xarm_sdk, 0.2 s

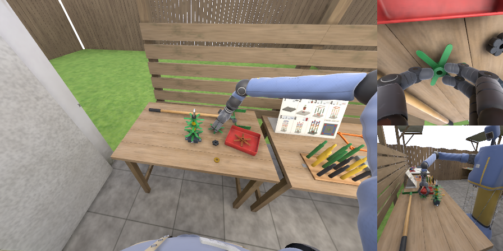R 816 -192 29, 10 28 -95, -81 58 9, 19, tips 0 -25 158, 15 18 160, -15 15 161. Base. Head 1 43. Camera 140 -4 686, 73 2 -69, 2 -100 0
arm.set_servo_cartesian([816.0, -191.9, 29.4, 174.7, 16.5, -126.8])
arm.set_gripper_position(105)
arm.move_thumb(0.0, -24.8, 158.5)
arm.move_index(15.2, 17.5, 160.5)
arm.move_middle(-15.2, 15.4, 161.2)
base.move(0.0, 0.0, 0.0)
head.move(1.2, 43.0)

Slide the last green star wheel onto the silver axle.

arm.set_servo_cartesian([813.8, -188.8, 71.9, 174.6, 16.5, -125.8])
arm.set_gripper_position(21)
arm.move_thumb(0.0, -12.8, 152.5)
arm.move_index(15.2, 6.5, 154.4)
arm.move_middle(-15.2, 3.4, 154.2)
head.move(1.1, 43.0)
